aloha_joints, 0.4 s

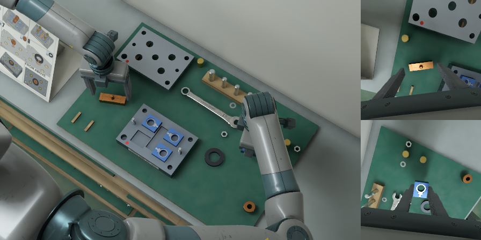R joints 50 47 -62 100 63 -91 121, 582 -312 86, 1 -1 -100, -96 -27 -1, 40. L joints 79 31 -111 111 -110 69 -69, 501 128 66, 0 0 -100, 42 -91 0, 98. Torso joints 829. Base. Camera -10 -527 1658, 32 25 -92, 57 -82 -3
[1.376, 0.544, -1.945, 1.943, -1.923, 1.203, -1.211, 0.77, 0.873, 0.818, -1.081, 1.745, 1.099, -1.590, 2.106, 0.31, 0.829, 0.000, 0.000, 0.000]

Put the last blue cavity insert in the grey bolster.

[1.376, 0.544, -1.945, 1.944, -1.923, 1.203, -1.211, 0.77, 0.969, 0.770, -1.189, 1.917, 1.153, -1.656, 1.583, 0.23, 0.829, 0.000, 0.000, 0.000]
